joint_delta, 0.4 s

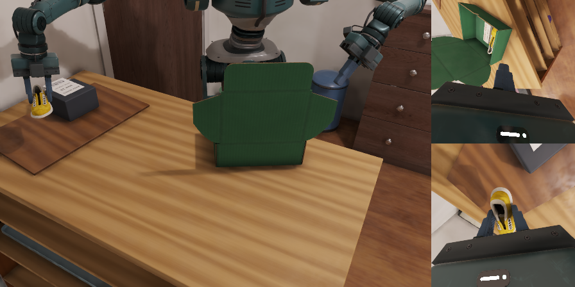R joints 102 86 -104 64 87 -81 -38, 374 -695 138, 8 -12 -99, -28 95 -14, 36. L joints 80 56 -80 107 -79 56 -132, 491 132 180, 22 -61 -76, 4 79 -62, 0. Torso joints 396. Base. Camera 1352 -384 653, -79 15 -59, 18 98 1

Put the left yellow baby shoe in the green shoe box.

R478508523694482479730497 L500500500501499499500500 B500500500
